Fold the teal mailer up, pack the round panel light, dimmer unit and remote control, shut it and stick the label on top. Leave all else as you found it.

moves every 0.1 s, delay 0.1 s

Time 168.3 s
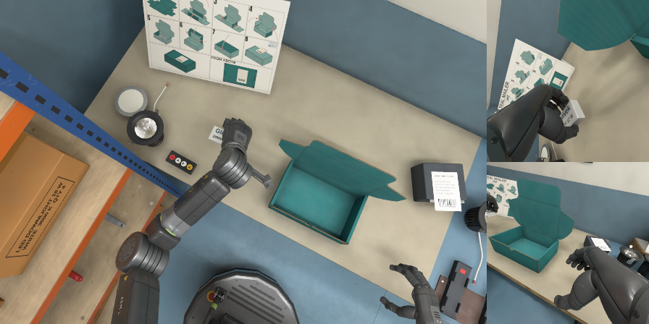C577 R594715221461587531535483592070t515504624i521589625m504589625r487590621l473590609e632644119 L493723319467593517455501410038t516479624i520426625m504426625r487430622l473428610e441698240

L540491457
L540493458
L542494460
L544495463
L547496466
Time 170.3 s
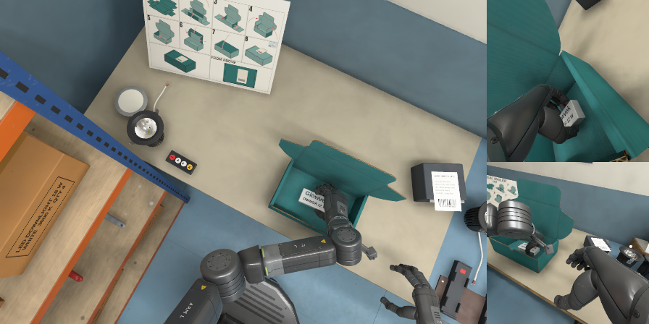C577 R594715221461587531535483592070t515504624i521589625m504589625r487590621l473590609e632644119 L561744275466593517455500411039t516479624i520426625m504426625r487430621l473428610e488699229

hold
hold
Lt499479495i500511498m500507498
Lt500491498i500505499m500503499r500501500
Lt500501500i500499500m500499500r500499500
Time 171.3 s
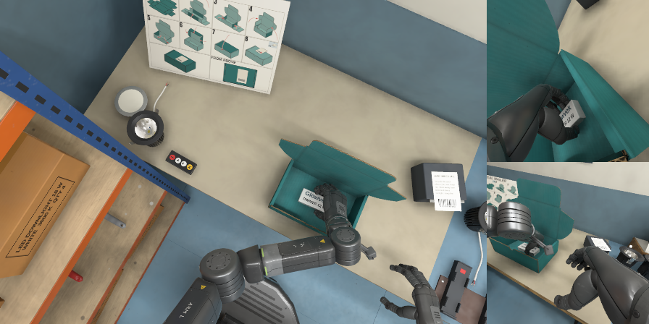C577 R594716221461587531535483592070t515504624i521589625m504589625r487590621l473590609e632644119 L560745275466593517455500411044t516482624i521423625m504423625r487428621l473426610e487699229

Lt499508500i500494500m500494500r500487501
Li500495500r500492500l500493500
Lt500501500l500496500
Li501500500
Li500501500
L499493499
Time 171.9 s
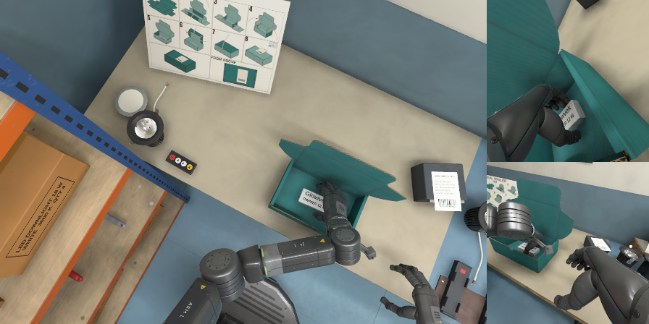C577 R594715221461587531535483592070t515504624i521589625m504589625r487590621l473590609e632644119 L561745275466593517455500411059t515490625i521416625m504417625r487416621l473414610e487699229

L499486498
L498472497
L496459495
L494448494500500499500
L491445494499501498500
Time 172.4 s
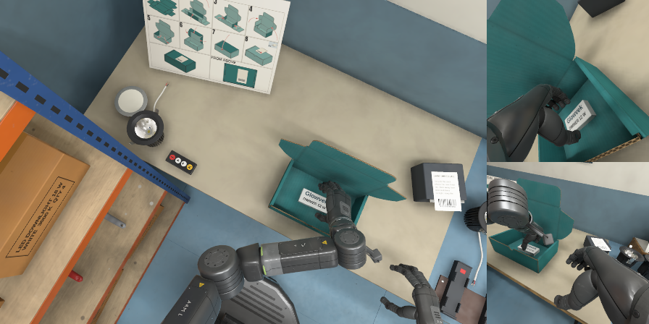C577 R594715221461587531535483592070t515504624i521589625m504589625r487590621l473590609e632644119 L560733274467593517455500411058t515490625i521417625m504417625r487416621l473414610e487698231

L479451494498504493500
L464461495497508487500t500499500i500501500m500501500r500501500l500499499e454508515
L450470496496511482500l500500499
L445476496495512479500
L449481496495511480500l499501500
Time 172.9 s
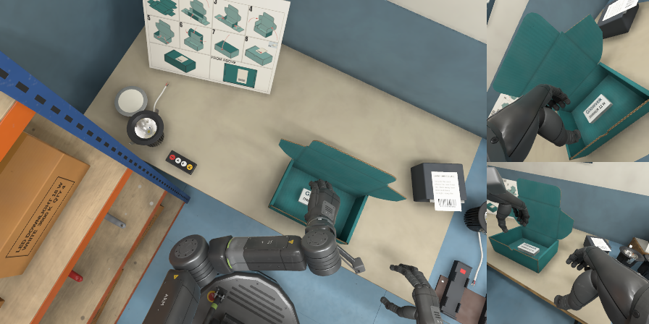C577 R594715221461587531535483592070t515504624i521589625m504589625r487590621l473590609e632644119 L546713271488598516445507417057t515489625i521417625m504417625r487417621l473414609e471699237

L459486497496509484500
L475491498497506490500
L489496499
hold
L500500500
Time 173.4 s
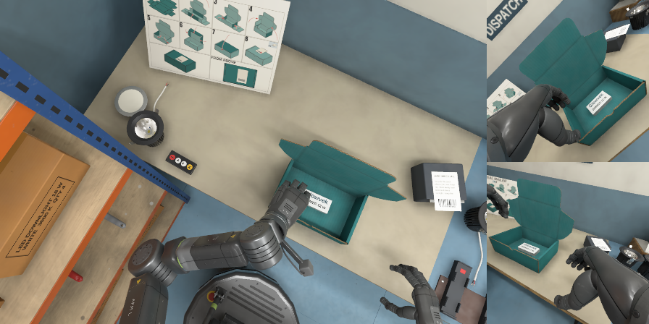C577 R594715221461587531535483592070t515504624i521589625m504589625r487590621l473590609e632644119 L532708270509599511438514423057t515489625i521418625m504417625r487417621l472415609e446704235

hold
hold
hold
L498500500
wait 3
L494502489500506500500t500499500i500501500m500501500l500501500
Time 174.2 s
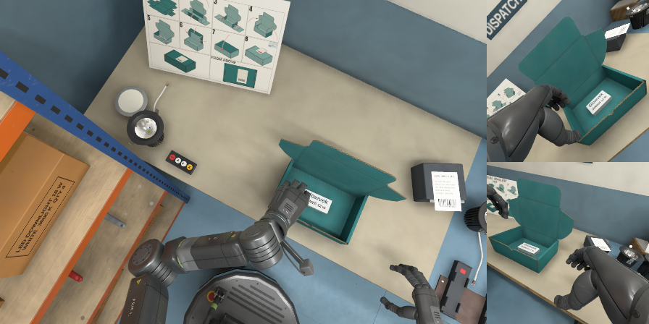C577 R594715221461587531535483592070t515504624i521589625m504589625r487590621l473590609e632644119 L532708270509599511438514423057t515489625i521418625m504417625r487417621l472415609e446704235

L489505476499512501500t500498500i500502500r500501500l500502500
L483508462499519501500t500496500m500502500
L480509455499523501500t500498500r500502500l500502500
L478511449499526502500t500497500i500502500m500502500
L479512448498526502500t500492499i500505500m500503499r500503500l500502500
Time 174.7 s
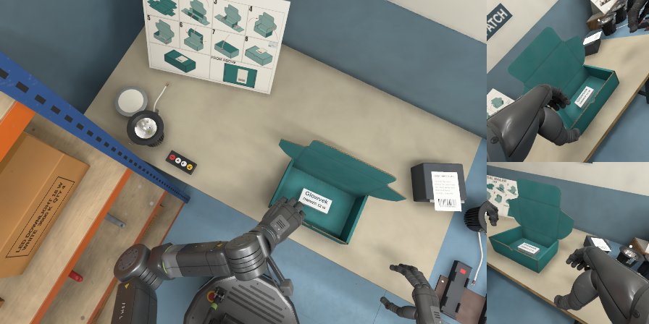C577 R594715221461587531535483592070t515504624i521589625m504589625r487590621l473590609e632644119 L527711257509599508422512439052t515486625i521419625m504419626r487418621l472417609e435705231

L483516449498525503500t500498500i500501500m500501500l500501500
L486520450498523503500t500494500i500504500m500503500r500503500l500502500
L490526451499522503500t500502500i501500500m500501500
L494530453499520503500t500501500i500502500m500502500r500502500l500502500
L498534456499518503500
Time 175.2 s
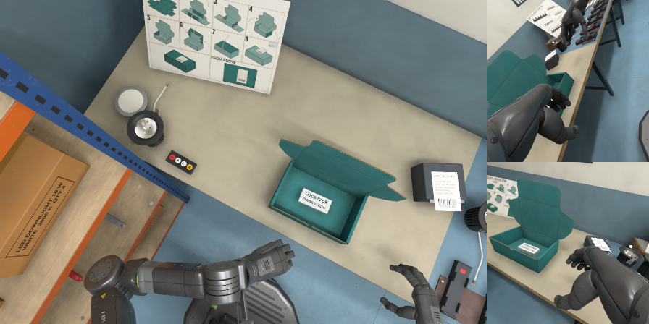C577 R594715221461587531535483592070t515504624i521589625m504589625r487590621l473590609e632644119 L519720232507600503403508476043t515481624i521423625m504422625r487422621l472419609e420704225

L500536457499517503500t500499500i500502500m500502500r500502500l500503500
L501537458499516503500t500496500m500501500l500502500
L501536459499516503500t500498500i500502500m500502500r500502500l500502500
L500530465499514503500t500497500i500502500
L500523473500511502500t500492498i500505499m500503499
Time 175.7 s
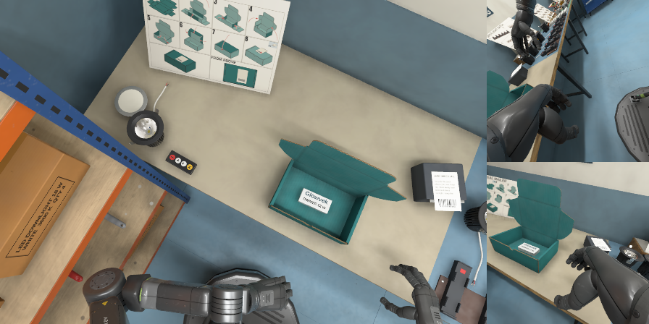C577 R594715221461587531535483592070t515504624i521589625m504589625r487590621l473590609e632644119 L518738210502600501400502505041t515480624i521425625m504424625r487424621l472422609e418709217

L500512486t500501500i501500500m500501500
L500504494i500499500
L500500499499500500500
hold
hold
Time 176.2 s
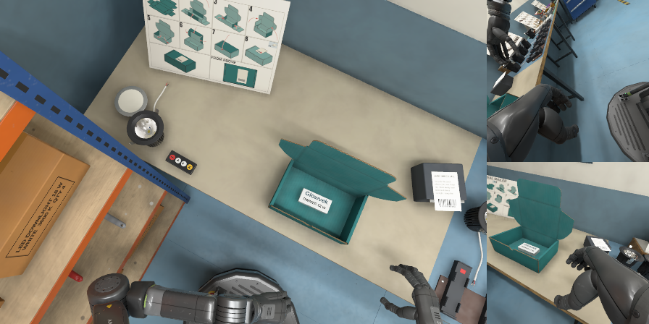C577 R594715221461587531535483592070t515504624i521589625m504589625r487590621l473590609e632644119 L518744202500600500401500515039t515480624i521426625m504426625r487425621l472423609e419711215

L499499501
hold
R499499502500500499500
R498498504501499498500
R496496507501499496500e500503506
R495495509501498495500e500505507
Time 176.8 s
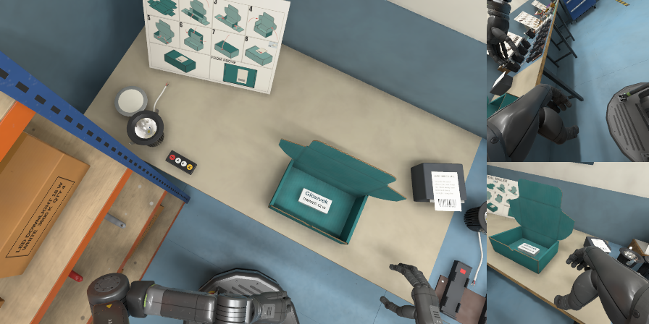C577 R594715221462587531535482592070t515504624i521589625m504589625r487590621l473590609e632644120 L518744202500600500401500515040t515481624i521426625m504426625r487425621l472423609e419711215

R493494512502498494500e500508509
R492493514502498493500e500509511
R490491516503497491500e500511512
R489490517503497491500e499513514
R488489518503497491500e499516514
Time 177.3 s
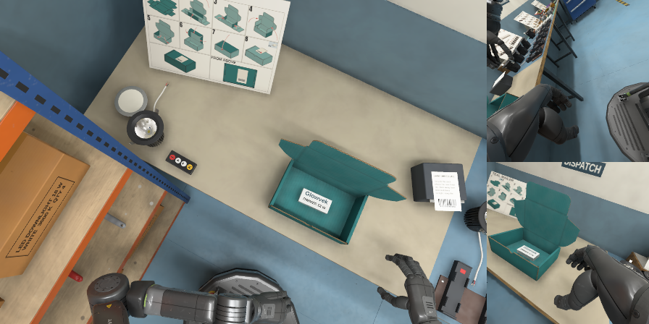C577 R591712228473590533528474593070t515504624i521589625m504589625r487590621l473590609e633647124 L518744202500600500401500515040t515481624i521426625m504426625r487425621l472423609e419711215

R487488518502498491500e498519515
R487487517502498490500e497521515
R487485516502498490500e496523514
R489485514502499491500e495525513
R490486511501500492500e494528512
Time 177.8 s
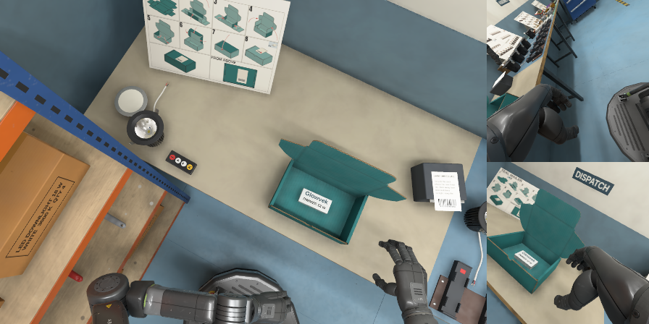C577 R586706236485592535520468593070t515504624i521589625m504589625r487590621l473590609e631657131 L518744202500600500401500515040t515481624i521426625m504426625r487425621l472423609e419710215

R493486509500500492500e492530511
R496487506499501493500e491532508
R500488502499502494500e489532506
R503490498497502495500e488533503
R507492495496502496500e486533501
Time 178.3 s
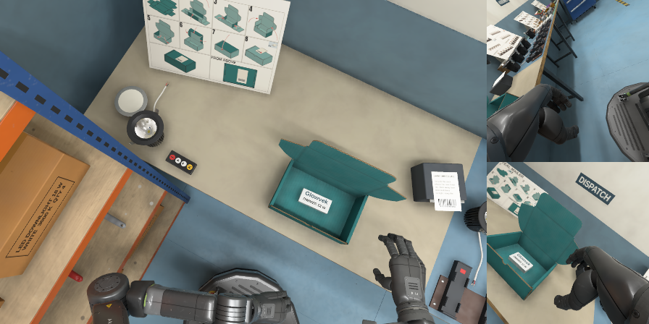C577 R584700240498594535517466593070t515504624i521589625m504589625r487590621l473590609e627671136 L518744202500600500401500515040t515481624i521426625m504426625r487425621l472423609e419711215

R510495492495503497500e485532499
R513498489494503497500e485531498
R514500486493503498500e484530496
R515503483492503499500e484528494
R516505481492503500500e484525493
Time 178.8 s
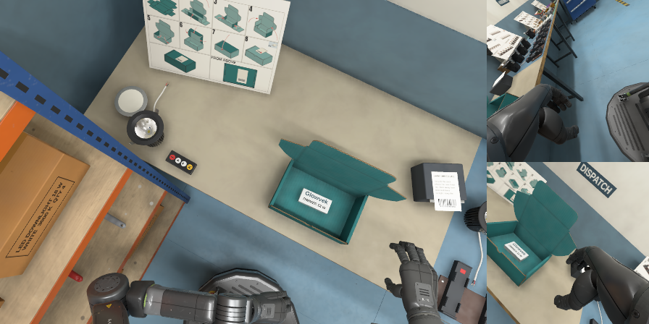C577 R590699234503597525520475595070t515504624i521589625m504589625r487590621l473590609e620687136 L518744202500600500401500515040t515481624i521426625m504426625r487425621l472423609e419711215

R516507480493503500500e485523492
R514508480493502500500e486520492
R513507481493502500500e487517493
R511507483493502501500e488514494
R510507485494501501500e490512494
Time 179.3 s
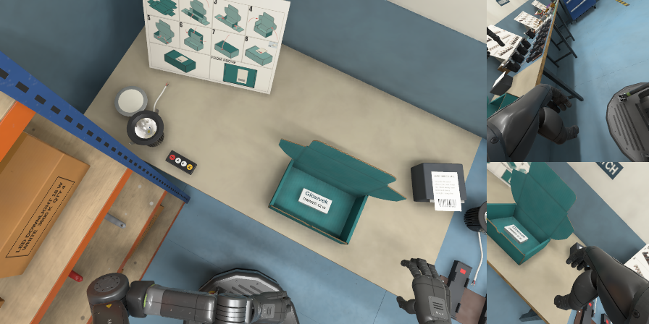C577 R596702224503599514523486596070t515504624i521589625m504589625r487590621l473590609e613698131 L518744202500600500401500515040t515481624i521426625m504426625r487425621l472423609e419710215

R507505487496501501500e492509495
R505503491497501500500e495506496
R503501495498501500500e497503498
Re499501500
hold
